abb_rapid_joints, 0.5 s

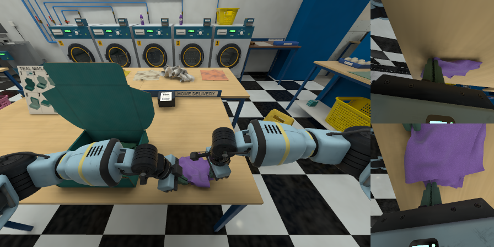R joints 106 33 -99 112 -103 79 -23, 431 -113 14, 1 2 -100, 97 23 2, 1. L joints 92 35 -90 118 -112 54 -9, 401 4 17, 5 -54 -84, 100 0 6, 2. Torso joints 419. Base. Head 0 42. Camera 191 0 514, 74 0 -67, 0 -100 0
T_ROB_R: MoveAbsJ [106.3,33.1,-98.9,112.0,-102.9,79.0,-22.7], vmax, fine, tool0;
T_ROB_R: g_MoveTo 1.5;
T_ROB_L: MoveAbsJ [92.0,34.9,-89.7,117.6,-112.0,54.2,-8.5], vmax, fine, tool0;
T_ROB_L: g_MoveTo 2.4;
Set_torso [419.2];
Set_base [0.0,0.0,0.0];
Set_head [-0.1,42.0];

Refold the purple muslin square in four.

T_ROB_R: MoveAbsJ [105.9,34.9,-99.0,118.3,-106.7,79.7,-12.6], vmax, fine, tool0;
T_ROB_R: g_MoveTo 1.2;
T_ROB_L: MoveAbsJ [92.3,34.9,-89.7,118.4,-113.3,54.8,-7.6], vmax, fine, tool0;
Set_base [0.0,0.2,0.0];
